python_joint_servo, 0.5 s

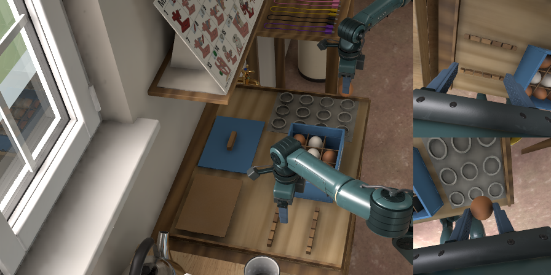R joints 118 75 -114 124 -83 89 -122, 357 -318 147, 0 -1 -100, -19 -98 0, 40. L joints 106 27 -110 79 -74 80 -143, 539 143 140, 0 0 -100, -19 -98 0, 86. Torso joints 397. Base. Camera 513 1111 1428, 15 -68 -72, -99 -10 -11
right.servo_j([2.058, 1.314, -1.994, 2.168, -1.450, 1.547, -2.125])
right.gripper.move(0.040)
left.servo_j([1.845, 0.464, -1.925, 1.373, -1.285, 1.404, -2.493])
left.gripper.move(0.086)
torso.move(0.397)
base.move(0.000, 0.000, 0.000)

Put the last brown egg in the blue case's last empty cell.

right.servo_j([1.975, 0.882, -1.949, 2.078, -1.378, 1.396, -1.812])
right.gripper.move(0.037)
left.servo_j([1.844, 0.465, -1.925, 1.373, -1.284, 1.404, -2.493])
